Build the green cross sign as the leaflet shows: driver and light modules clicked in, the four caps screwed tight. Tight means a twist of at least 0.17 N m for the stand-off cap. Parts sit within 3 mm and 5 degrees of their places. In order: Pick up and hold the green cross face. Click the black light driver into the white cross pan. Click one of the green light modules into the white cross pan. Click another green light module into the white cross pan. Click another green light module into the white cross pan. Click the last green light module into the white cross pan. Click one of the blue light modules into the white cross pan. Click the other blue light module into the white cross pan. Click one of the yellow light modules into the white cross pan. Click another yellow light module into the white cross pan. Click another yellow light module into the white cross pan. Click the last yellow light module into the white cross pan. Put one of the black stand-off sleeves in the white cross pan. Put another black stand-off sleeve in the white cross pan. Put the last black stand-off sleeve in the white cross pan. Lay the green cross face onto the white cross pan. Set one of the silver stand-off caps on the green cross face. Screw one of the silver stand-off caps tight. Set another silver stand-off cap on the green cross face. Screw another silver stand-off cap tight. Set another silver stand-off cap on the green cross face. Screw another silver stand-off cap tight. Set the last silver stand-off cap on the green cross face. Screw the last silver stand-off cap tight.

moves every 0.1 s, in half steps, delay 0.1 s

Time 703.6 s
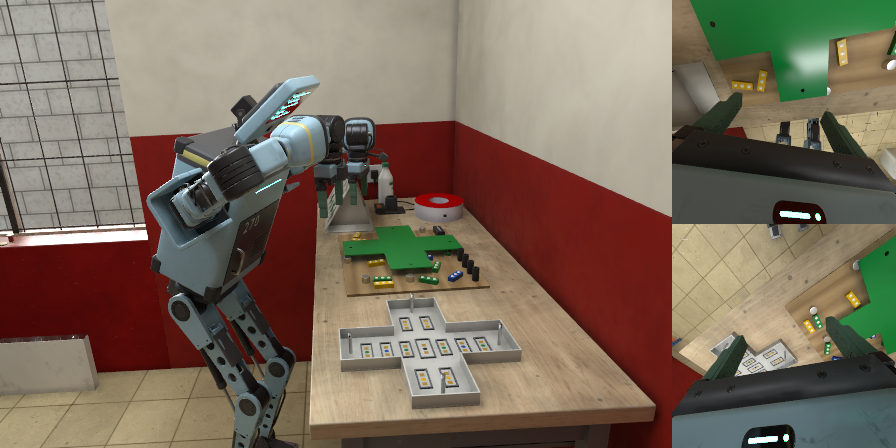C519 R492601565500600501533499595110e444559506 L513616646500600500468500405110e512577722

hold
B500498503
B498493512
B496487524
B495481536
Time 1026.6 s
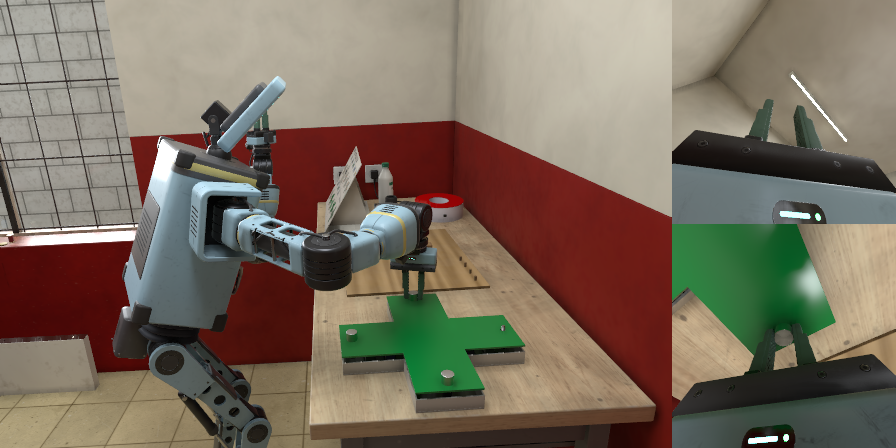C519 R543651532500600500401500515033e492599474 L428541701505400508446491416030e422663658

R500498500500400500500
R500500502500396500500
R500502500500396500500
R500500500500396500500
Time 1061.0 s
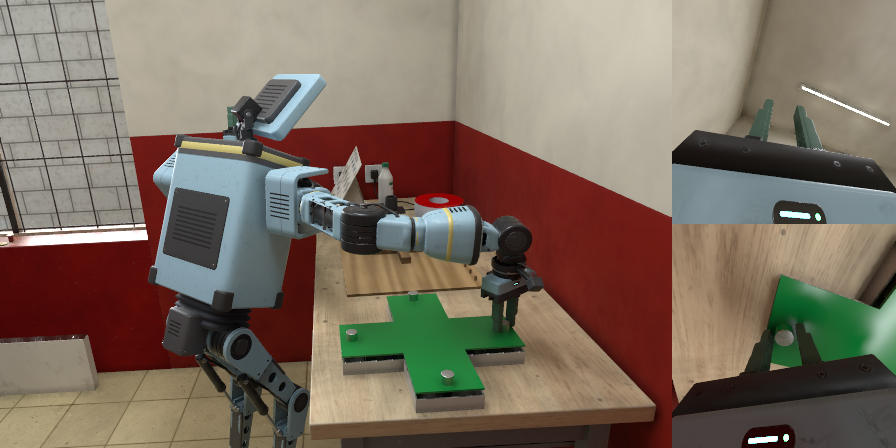C519 R588651492500600500429500430032e511592499 L397541723501400509488491401030e410662681

R500500500500396500500
R500500500500396500500e500504500
R500500500500396500500
R500500500500396500500
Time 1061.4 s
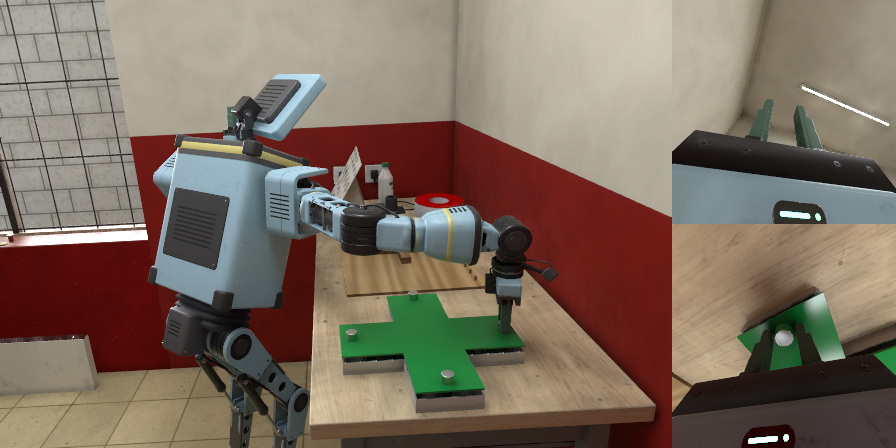C519 R588651492500600500498500400032e511592499 L397541723501400509488491401030e410663681

R500500500500396500500e498502499
R500500500502396501500
R500500500502398501500e500506500
R500500500500396500500
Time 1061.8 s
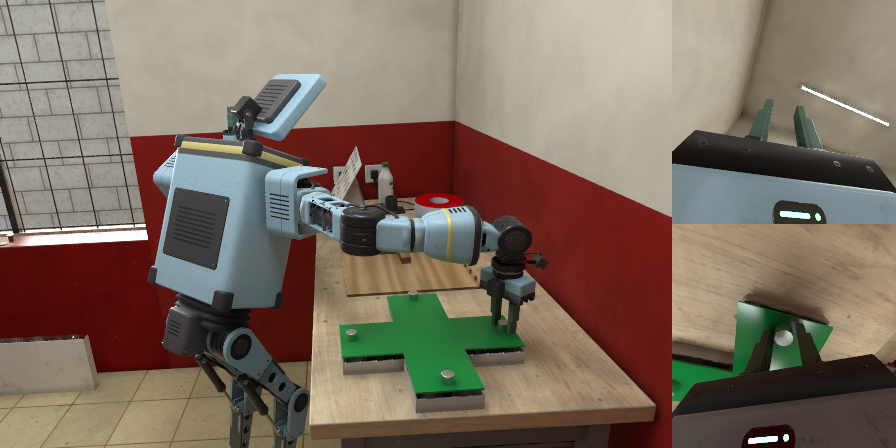C519 R588651492500600500569500427032e511592499 L397541723501400509488491401030e410662681

R500500500500396500500e500504500
R498500499500396500500
R500500500500396500500e503504499
R500500500500410500468
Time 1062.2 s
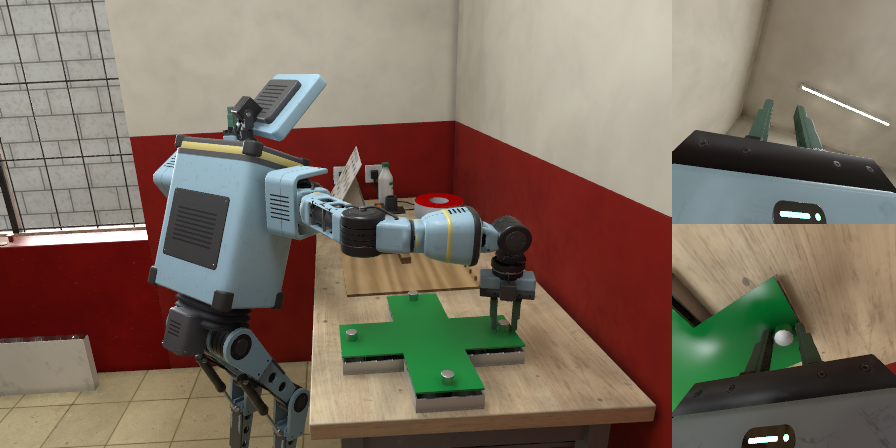C519 R588651492500600500600500497032e510593499 L397541723501400509488491401030e410662681

R500502500500482500500
R500502500500558500500e500502500
R500500500500594500500
R500502500500602500500
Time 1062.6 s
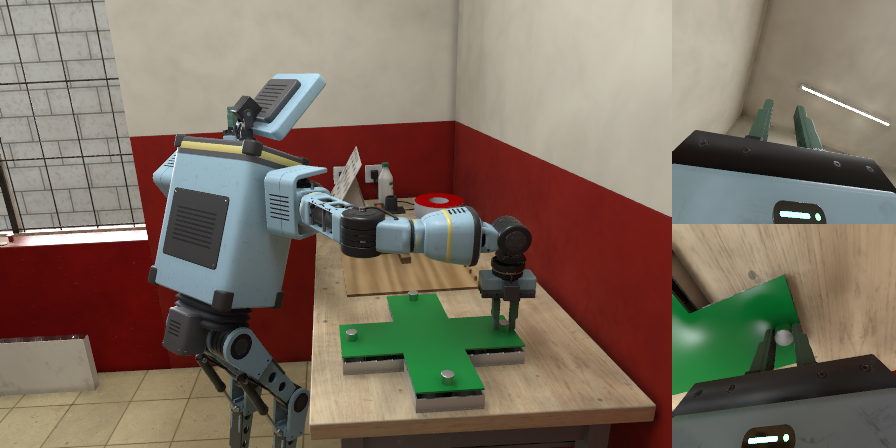C519 R588651492500600500597500475024e511593499 L397541723501400509488491401030e410662680

R500502500500602500500e500500500
R500502500500602500500
R500502500500602500500e500502500
R501502498500602500500
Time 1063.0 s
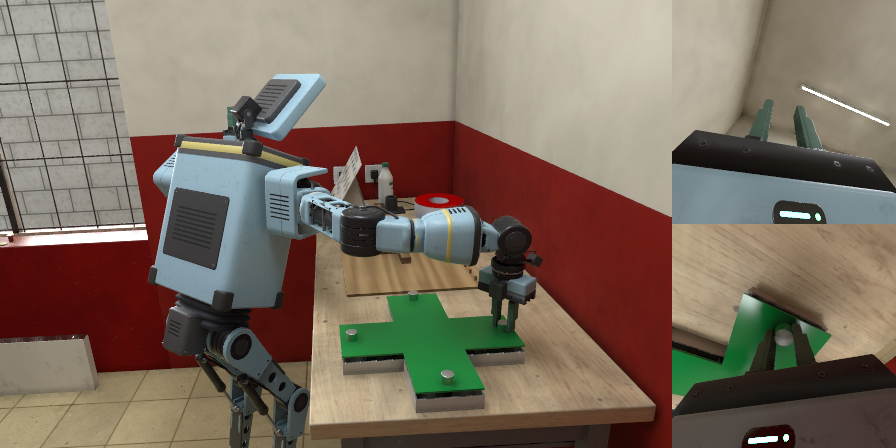C519 R588651492500600500553500415024e511593499 L397541723501400509488491401030e410662681

R501502498500600500500e504500500
R500502500500600500500
R500502500500602500500e503502499
R500502500500602500500
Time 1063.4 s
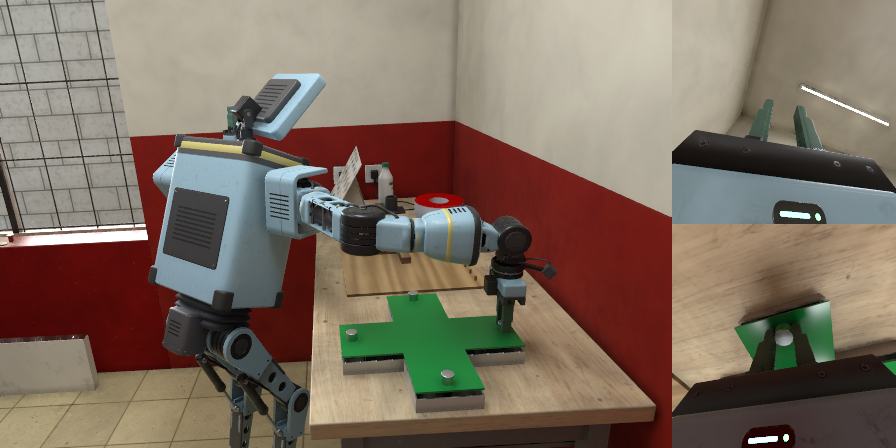C519 R588651492500600500480500402024e511592499 L397541723501400509488491401030e410662680

R501502498500602500500
R501502498499602502500e503500502
R501502498499602502500
R501502498500602500500
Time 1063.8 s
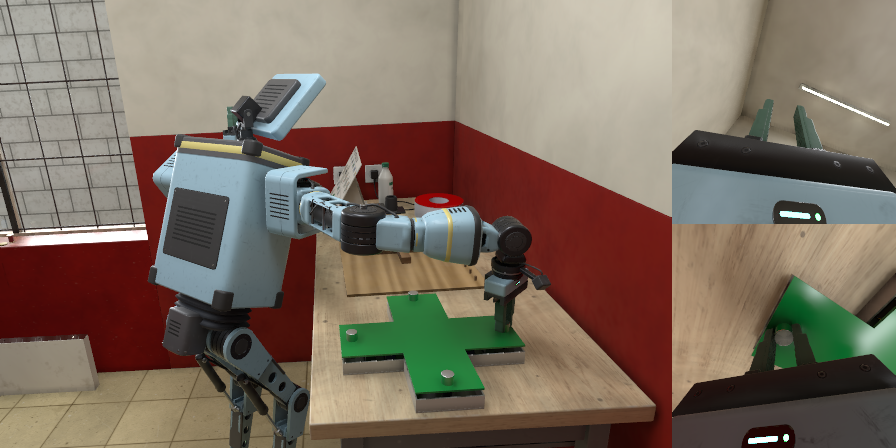C519 R588651492500600500418500442024e511592499 L397541723501400509488491401030e410662680

R501500498498602499500e500496500
R500500500499602502500
R499500502500602500500e503502499
R502500501500598500500
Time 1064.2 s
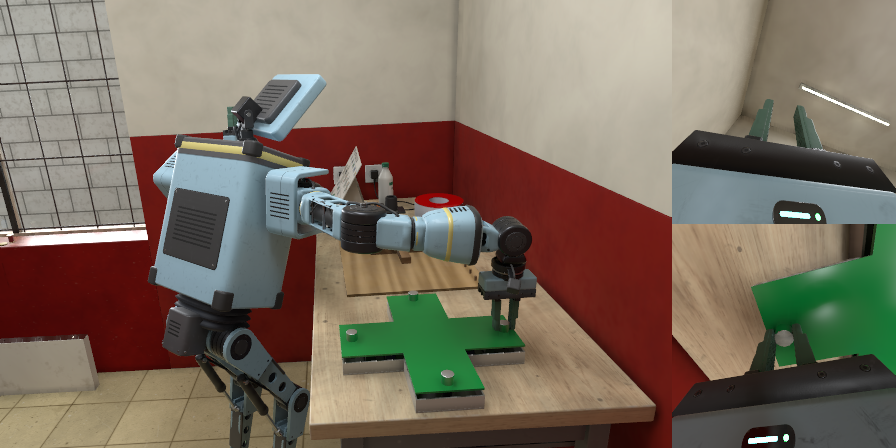C519 R588651492500600500401500513024e511591499 L397541722501400509488491401030e410662681

R502500501500564500500
hold
hold
hold
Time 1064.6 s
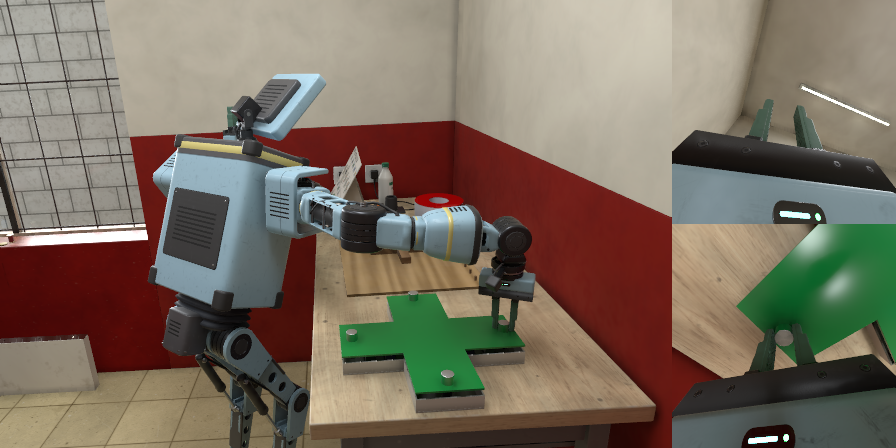C519 R588651492500600500408500540024e511591499 L397541723501400509488491401030e410662680

R500500500500502500510
R500500500500502500508
hold
hold
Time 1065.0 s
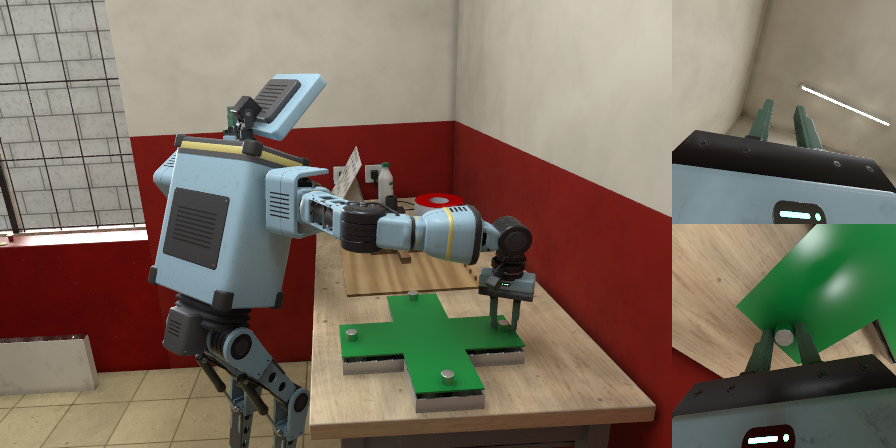C519 R588651492500600500409500540032e511591499 L397541723501400509488491401030e410662680

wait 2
R500488500
R500474500500498500503
R495460497
R487448494500498500509
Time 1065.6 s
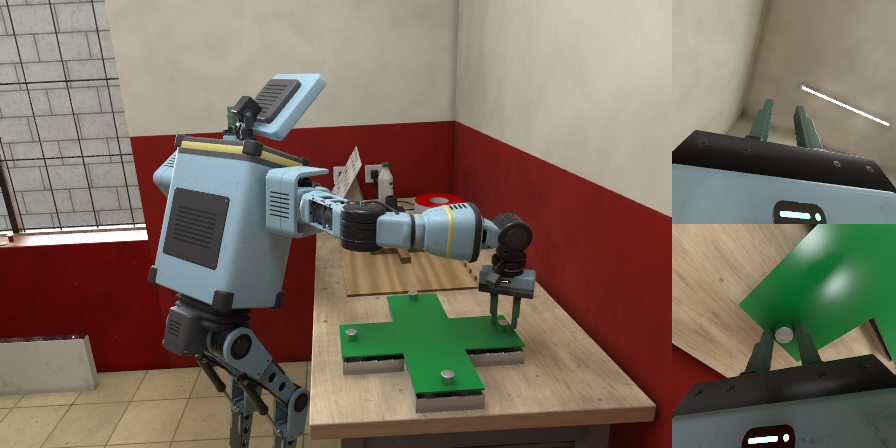C519 R588647492500600500408500540035e510589499 L397541723501400509488491401030e410662680

R470442489500494500500e472486488
R454440484500490500513
R437444476500486500500
R426448472500482500514
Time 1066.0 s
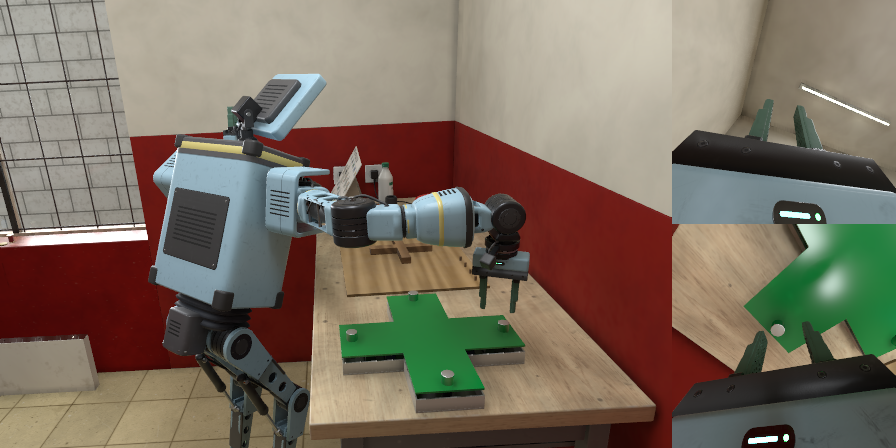C519 R580635489500600500406500534056e501585495 L397541723501400509488491401030e410662681

R418452469500482500500e425486481
R416452468502482501515e428490484
R417454467502480501500e429488490
R419454468500480500511e431486494
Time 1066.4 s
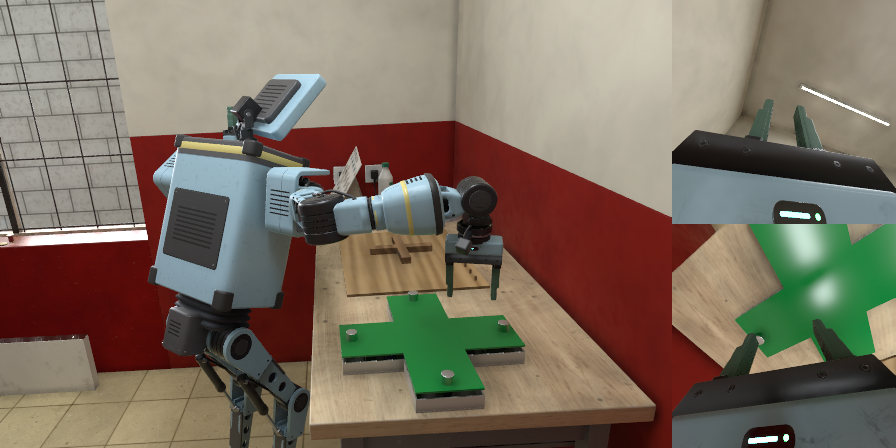C519 R562624482500600500402500521085e485582492 L397541723501400509488491401030e410662681

R425458473499484502500e440498494
R435464477499486502505e460536492
R451474480502488501500e484556492
R467484485502492501500e496548495
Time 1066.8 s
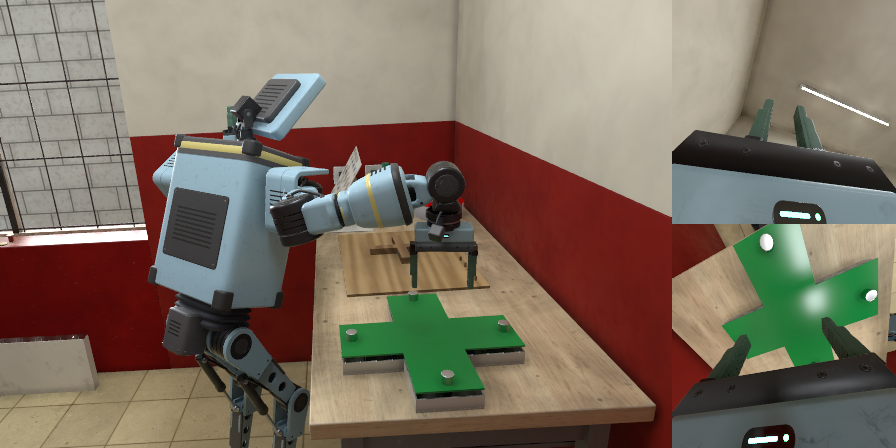C519 R547615476500600500400500509100e475587490 L397541723501400509488491401030e410662681

R484492492e501524498
hold
hold
hold
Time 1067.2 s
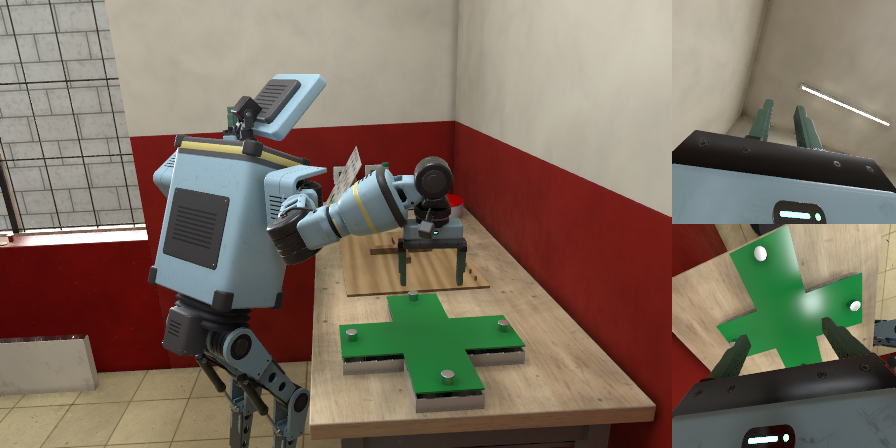C519 R544614475500600500400500506100e475590490 L397541723501400509488491401030e410662681

R500500500
hold
hold
hold
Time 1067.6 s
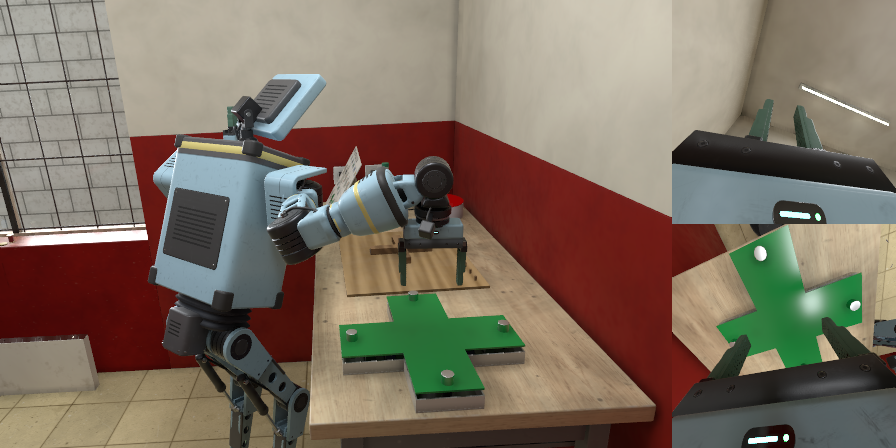C519 R544614475500600500400500506100e475590490 L397541723501400509488491401030e410662681

hold
hold
hold
hold
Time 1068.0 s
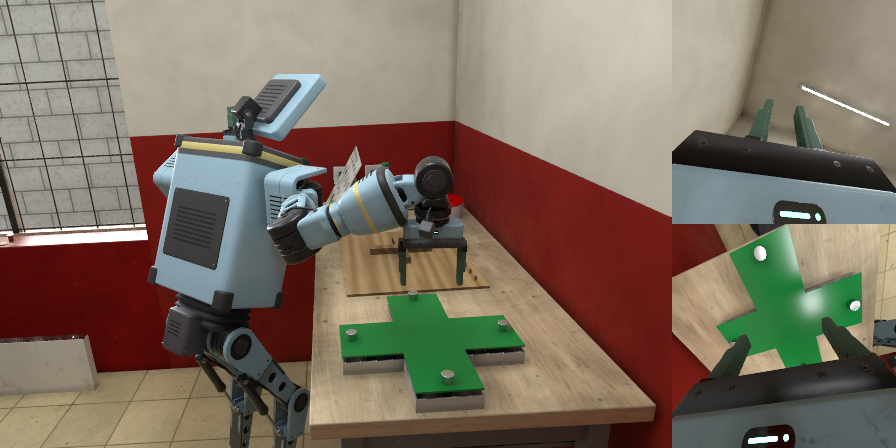C519 R544614475500600500400500506100e475590490 L397541723501400509488491401030e410662681

done
